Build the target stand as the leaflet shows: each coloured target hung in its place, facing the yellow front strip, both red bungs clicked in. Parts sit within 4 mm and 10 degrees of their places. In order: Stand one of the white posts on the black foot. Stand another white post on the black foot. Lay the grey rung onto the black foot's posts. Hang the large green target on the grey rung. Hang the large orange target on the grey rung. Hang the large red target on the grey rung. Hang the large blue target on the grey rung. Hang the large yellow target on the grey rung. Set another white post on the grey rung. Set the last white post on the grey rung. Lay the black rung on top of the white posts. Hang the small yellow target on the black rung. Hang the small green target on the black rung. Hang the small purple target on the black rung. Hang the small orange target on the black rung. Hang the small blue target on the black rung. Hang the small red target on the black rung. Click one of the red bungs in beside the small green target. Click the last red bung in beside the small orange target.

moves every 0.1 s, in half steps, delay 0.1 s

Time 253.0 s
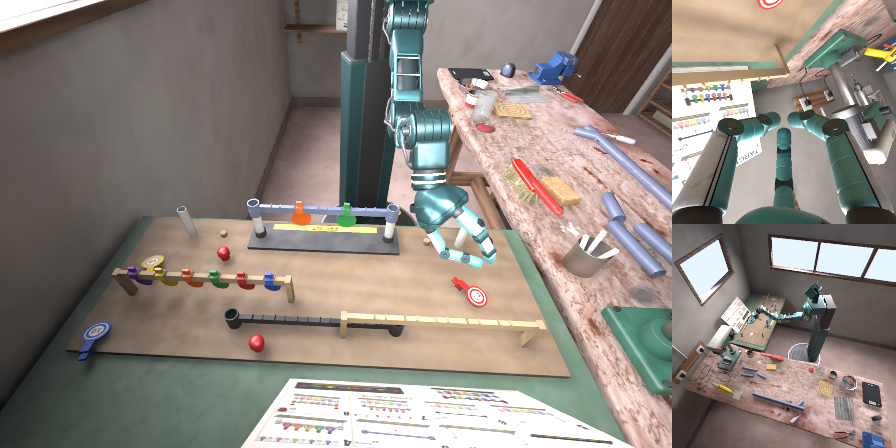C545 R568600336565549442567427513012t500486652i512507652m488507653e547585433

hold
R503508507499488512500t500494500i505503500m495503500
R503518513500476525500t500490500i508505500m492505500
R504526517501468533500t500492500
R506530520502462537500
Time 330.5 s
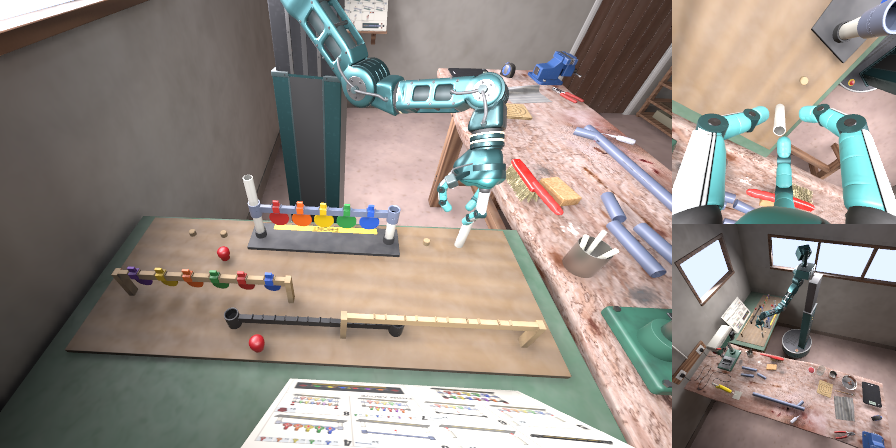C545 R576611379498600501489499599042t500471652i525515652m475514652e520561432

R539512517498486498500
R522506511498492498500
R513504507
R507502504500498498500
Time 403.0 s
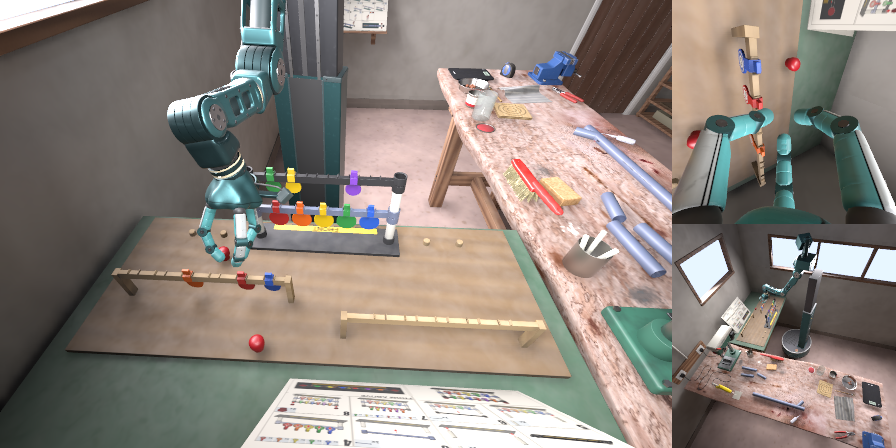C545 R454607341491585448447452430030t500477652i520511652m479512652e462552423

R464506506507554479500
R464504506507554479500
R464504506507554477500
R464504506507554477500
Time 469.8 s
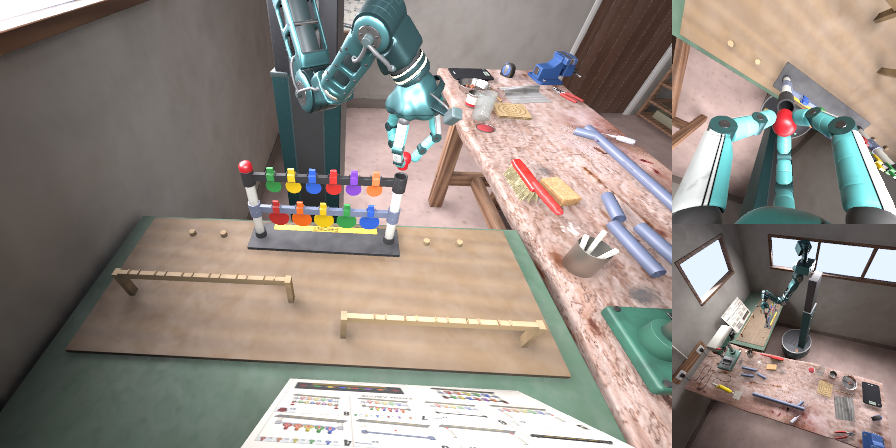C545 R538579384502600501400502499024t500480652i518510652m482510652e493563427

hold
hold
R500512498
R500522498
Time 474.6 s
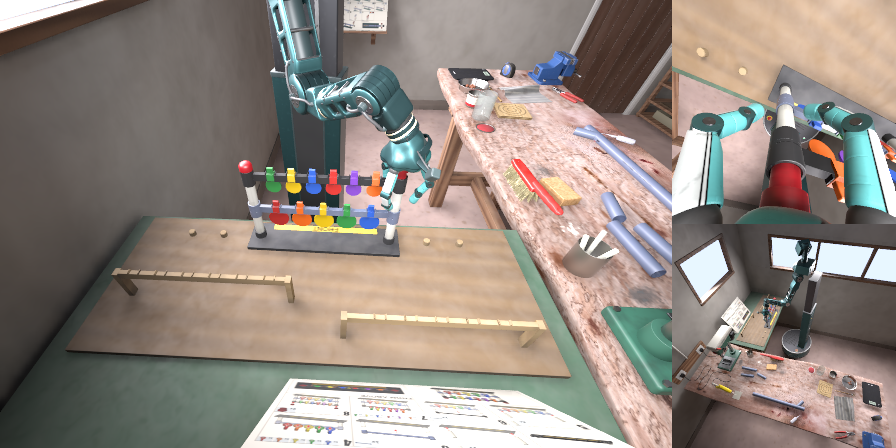C545 R538606384500600500401500513055t500464653i530518652m469518653e487569439

R498510498
R498510498
R498512498
R498512498
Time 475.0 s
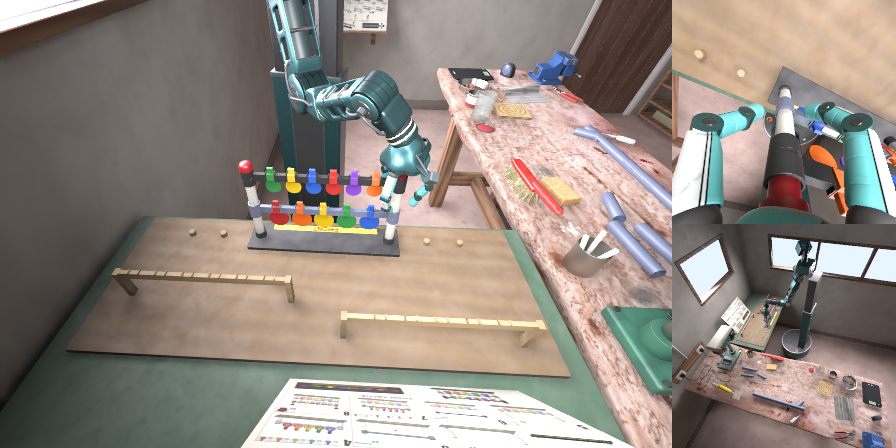C545 R538608383501600500401500513055t500464653i530518652m469518653e487569439

R500510498
R500506500
hold
hold
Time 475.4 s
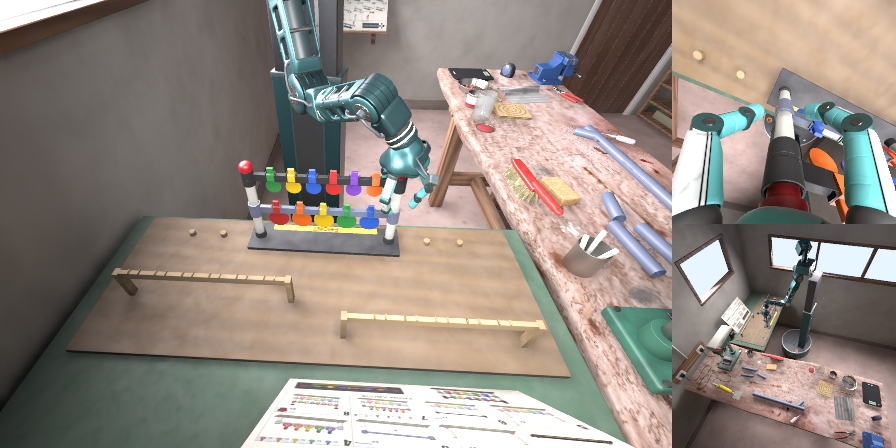C545 R538609383501600500401501513055t500464653i530518652m469518653e486569439

hold
R500512502
R500518502
R499522504
R499526504
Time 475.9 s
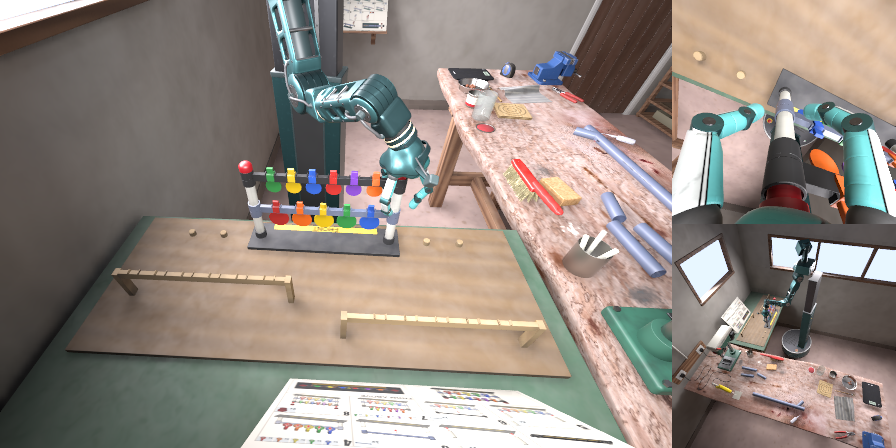C545 R538609383501600499401501513055t500464653i530518652m469518653e486570439

R500530502
R498532502
R497532503
R500524502
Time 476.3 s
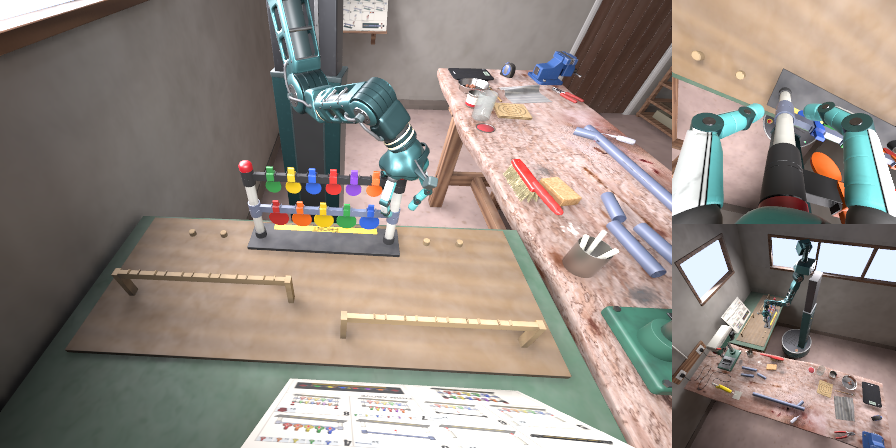C545 R538610383501600499401502513055t500464653i530518652m469518653e486570439

R497514503
R497506503
R498504502
hold
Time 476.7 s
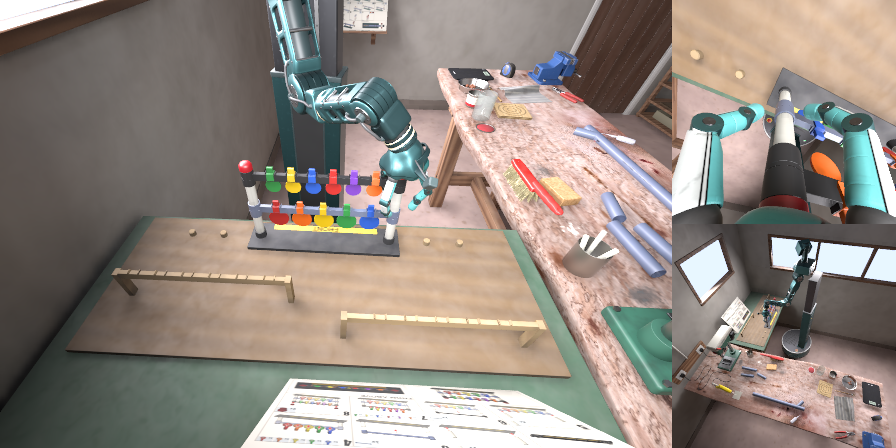C545 R538610383500600500401500513055t500464653i530518652m469518653e486570439

hold
hold
R500478502t500495500i505503501m496502500
R500448502t500489500i510506501m491505500
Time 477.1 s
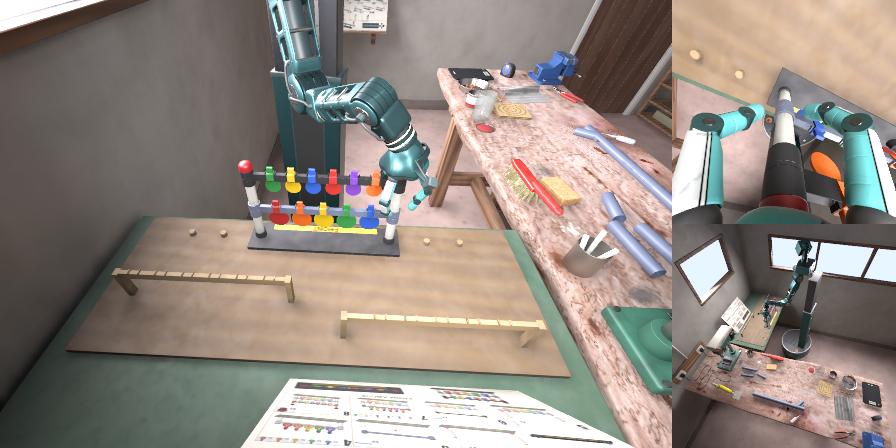C545 R537610383500600500401500513055t500464653i530518652m469518653e486570439

R502414498i509505500
R502394502500502500500
R508386510496502501500
R517390524489500502500
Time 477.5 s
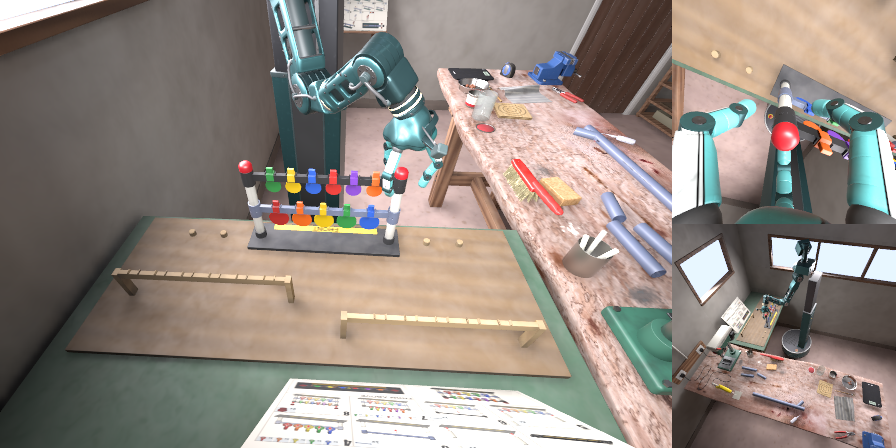C545 R538590384501600499401501514075t500454653i539523653m461523653e489567435

R534402549482502500500
R547420572475502500500
R551442580477500501500
R547462572481500502500
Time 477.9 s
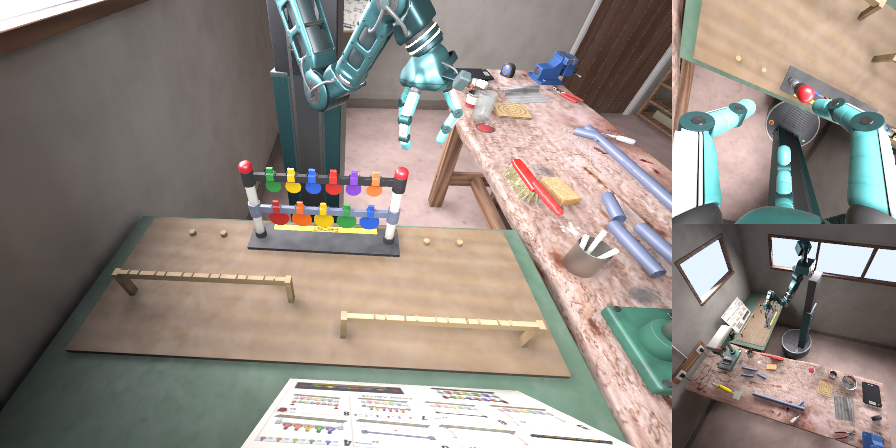C545 R546571395501599484401503514076t500454653i540523652m460523653e497565436

R536478556487500503500
R524486538493498503500
R515492522498498502500
R509496512498500502500
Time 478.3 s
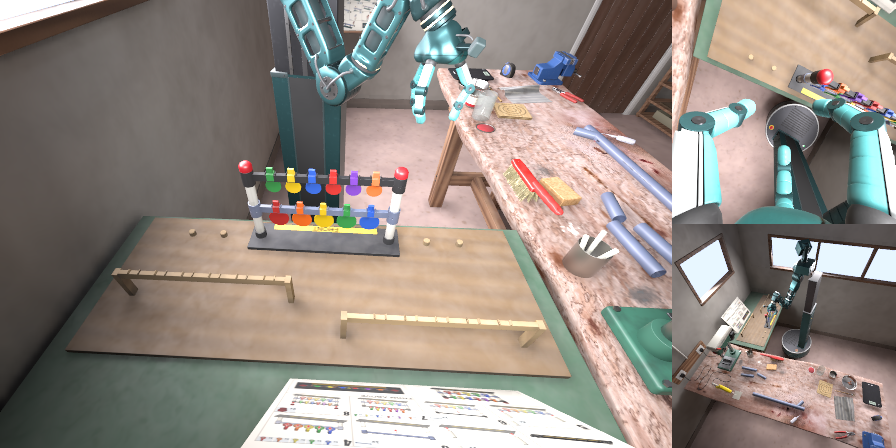C545 R553566406499597475401502513076t500454653i540523652m460523653e504565442

R506498510
hold
hold
R500500500
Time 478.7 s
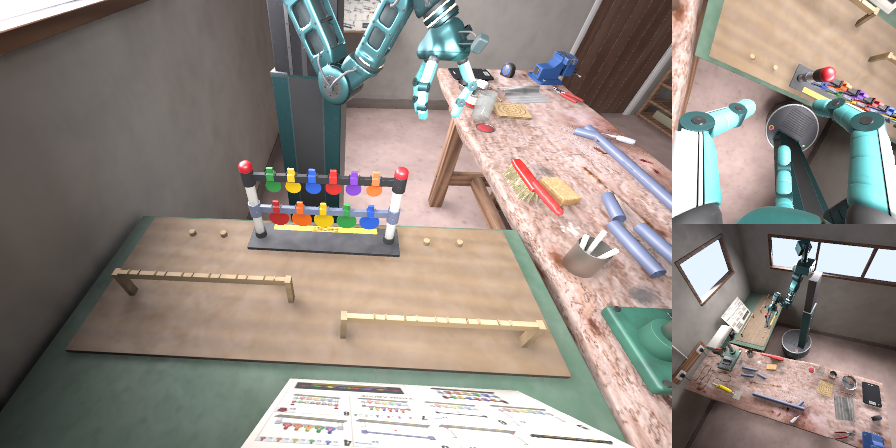C545 R554565407498597474401502513076t500454653i540523652m460523653e506565444

hold
hold
hold
hold
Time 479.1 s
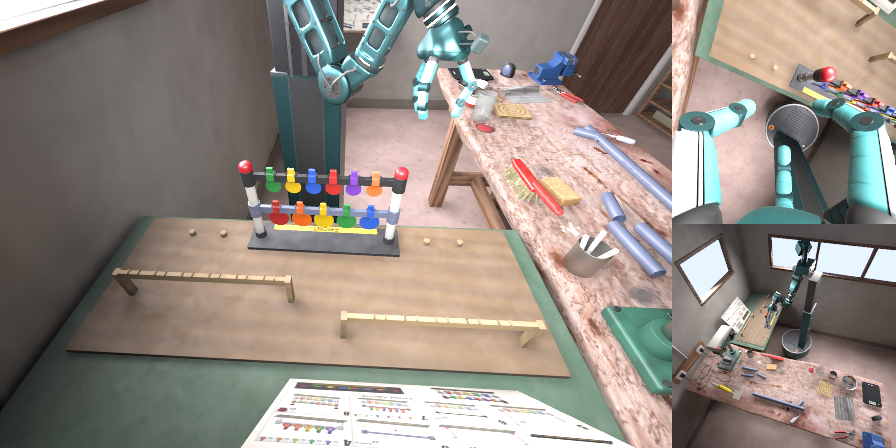C545 R554565407498597475401502513076t500454653i540523652m460523653e506564444

hold
hold
hold
hold
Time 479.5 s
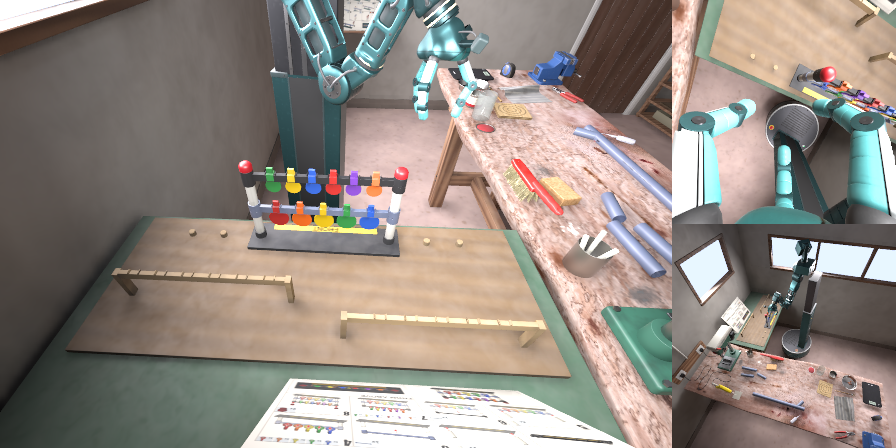C545 R554565407498597475401502513076t500454653i540523652m460523653e506564444

hold
